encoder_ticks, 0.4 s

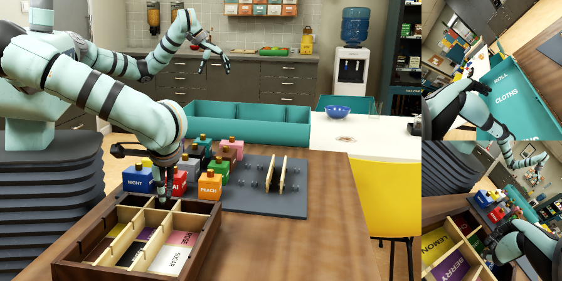R joints 45 105 -66 89 -53 78 56, 367 -484 83, -1 1 -100, 20 98 1, 10, tips 13 27 105, 20 49 106, 5 49 105. L joints 61 44 -12 102 94 -135 84, 564 242 241, 0 0 -100, -100 0 0, 81, tips 13 10 103, 18 -89 104, 3 -90 105. Torso joints 245. Base. Camera 357 -1286 438, 12 95 -28, 99 -12 1
2563,3245,1302,3062,1449,2936,2685,10,13,27,105,20,49,106,5,49,105,2742,2551,1907,3214,3115,510,3005,81,13,10,103,18,-89,104,3,-90,105,245,0,0,2048

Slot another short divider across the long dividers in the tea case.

2821,3040,1215,2917,1074,3367,2304,14,13,26,105,20,53,106,5,52,105,2746,2556,1907,3216,3124,505,3012,81,13,10,103,18,-89,104,3,-90,105,242,0,0,2048
